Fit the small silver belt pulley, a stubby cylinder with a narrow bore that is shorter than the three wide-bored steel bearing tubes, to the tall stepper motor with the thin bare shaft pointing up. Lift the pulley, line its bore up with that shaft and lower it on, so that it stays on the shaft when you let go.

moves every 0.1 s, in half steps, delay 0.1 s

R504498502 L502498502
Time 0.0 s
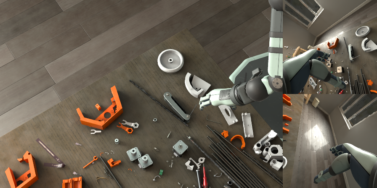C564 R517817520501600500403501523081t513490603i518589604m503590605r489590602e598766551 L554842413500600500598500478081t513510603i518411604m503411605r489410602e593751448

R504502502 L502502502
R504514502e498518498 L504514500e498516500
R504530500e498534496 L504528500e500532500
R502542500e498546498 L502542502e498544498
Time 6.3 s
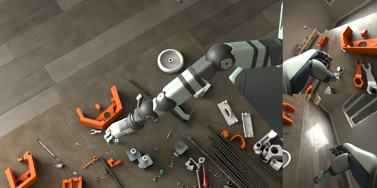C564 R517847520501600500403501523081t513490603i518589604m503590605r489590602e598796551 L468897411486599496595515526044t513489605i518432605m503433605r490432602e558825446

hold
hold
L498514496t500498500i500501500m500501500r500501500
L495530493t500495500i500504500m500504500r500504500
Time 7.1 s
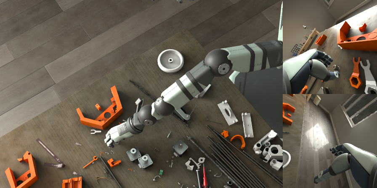C564 R517847520501600500403501522081t513490603i518589604m503590605r489590602e598796551 L467904409486599496595515526033t513483605i518437605m504438605r490438602e557831445

L504506500t500499500i500502500m500501500
L504500502t500492498i500504499m500502499
Lt500499500i500501500m500501500
Lt500496499i500502500
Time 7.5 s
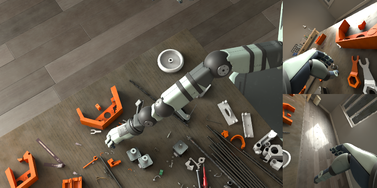C564 R517847520501600500403501523081t513490603i518589604m503590605r489590602e598796551 L467906409486599496595515526024t513478604i518442605m504441605r490442602e557833444

Lt500502501i500499501m500500501r500502500
Lt500498500i500503500m500503500r500505500
Lt500497500i500504500m500505500r500505500
Lt500496500i500505500m500505500r500505500
Lt500496500i500504500m500505500r500505500
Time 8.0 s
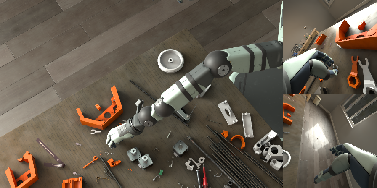C564 R517847520501600500403501523081t513490603i518589604m503590605r489590602e598796551 L467906409486599496595515526019t513476604i518445605m504445605r490446602e557833444

Li500505500m500505500r500505500
Lt500497500i500505500m500505500r500505500
Lt500496500i500505500m500505500r500505500
Lt499500500i500505500m500505500r500505500
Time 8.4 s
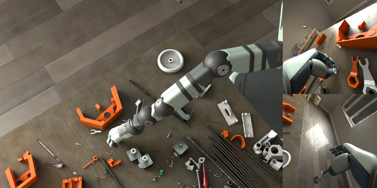C564 R517847520501600500403501523081t513490603i518589604m503590605r489590602e598796551 L467906409486599496595515526011t513473604i518450606m504450605r490452602e557833444

Lt500498499i500502499m500501499
Lt500494498i500503499m500501499
Li500501499m500500499
Lt501493498i500503499m500502499r500501500
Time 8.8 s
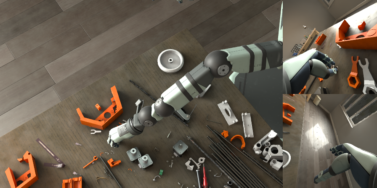C564 R517847520501600500403501523081t513490603i518589604m503590605r489590602e598796551 L467906409486599496595515526009t513473604i518452605m503451605r490456602e557833444

Lt501494499
hold
hold
L504480500
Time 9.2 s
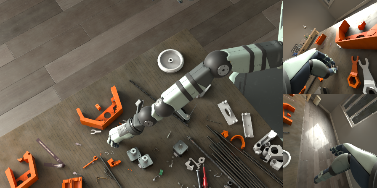C564 R517847520501600500403501522081t513490603i518589604m503590605r489590602e598796551 L467906409486599496595515526008t513472604i518451605m503451605r490457602e557833444

L504462500
L506440503498500502500
L514428501496500502500
L534418499494502503500
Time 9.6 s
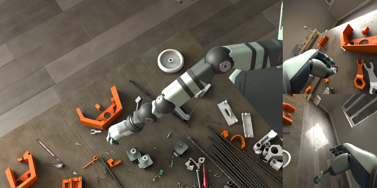C564 R517847520501600500403501523081t513490603i518589604m503590605r489590602e598796551 L467897409485599495595516526008t513472604i518451605m503451605r490457602e558828445

L557418498491502507500
L581438494489502509500
L599464492489504509500
L610484489489504507500e530446539
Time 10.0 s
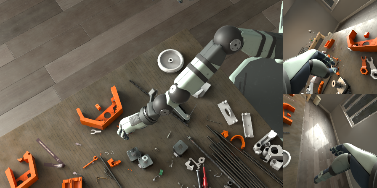C564 R517847520501600500403501523081t513490603i518589604m503590605r489590602e598796551 L483882408478597487595524522008t513472604i518451605m503451605r490457602e565807455

L612494489489502507500
L612498489489502507500
L611498491489504507500
L609502491489504507500
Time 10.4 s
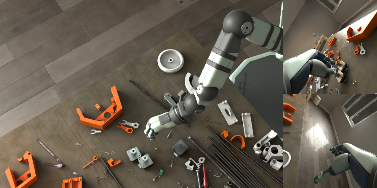C564 R517847520501600500403501523081t513490603i518589604m503590605r489590602e598796551 L506880405472594480593532518008t513472604i518451605m503451605r490457602e572797460

L605506490489504507500
L589514491491502505500
L571520493494502503500
L549524497
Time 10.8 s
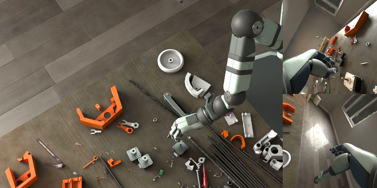C564 R518847520501600500403501523081t513490603i518589604m503590605r489590602e598796551 L523882403467591474592537514008t513472604i518451605m503451605r490457602e575794456

L528524499
L514514501
hold
hold
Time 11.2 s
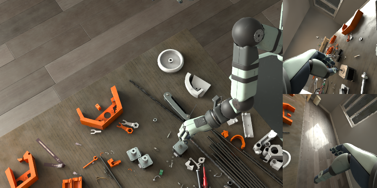C564 R517847520501600500403501523081t513490603i518589604m503590605r489590602e598796551 L528886402467591474592537514008t513472604i518451605m503451605r490457602e575795449

L495504493
L487510487
L489512489
L496508496
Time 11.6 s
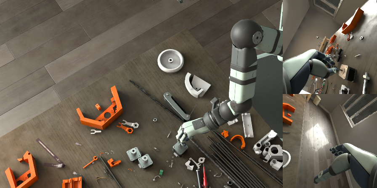C564 R517847520501600500403501523081t513490603i518589604m503590605r489590602e598796551 L527887401467591474592537514008t513472604i518451605m503451605r490457602e574796448

L500504500500500502500
L498500500
L498500498
L498502496
